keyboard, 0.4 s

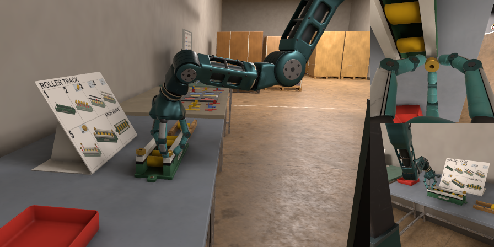R -47 270 804, 0 100 -1, 73 -1 -69, 28, tips 0 -23 151, 19 11 151, -19 11 152. Base. Camera 349, 0 23 97, 100 0 0

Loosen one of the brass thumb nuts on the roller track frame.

> e47 z8 thumb 0 -3 1 index 3 2 1 middle -2 2 1
